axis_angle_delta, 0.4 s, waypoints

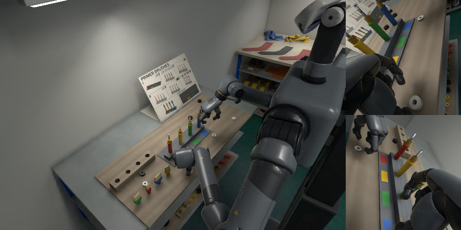R 423 -81 125, 1 0 -100, 61 79 1, 24, tips 17 19 108, 26 74 109, 6 44 75, -13 40 67. L 392 169 38, 0 -2 -100, -56 83 -1, 24, tips 17 -19 107, 26 -74 109, 6 -44 75, -13 -40 67. Camera 37 711 875, 48 -61 -63, -81 -58 -6

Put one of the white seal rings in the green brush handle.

right position: -1.8 -2.2 -8.8; rotation: -0.04 0.02 1.00 12.5; gripper: 2.4; thumb: 0.0 0.0 0.0; index: -0.1 0.0 0.0; middle: 0.0 0.0 0.1; ring: 0.0 0.0 0.0
left position: 0.0 0.0 0.0; gripper: 2.3; thumb: 0.0 -0.1 0.0; index: 0.0 0.0 0.0; middle: 0.0 0.0 0.0; ring: 0.0 0.0 -0.1
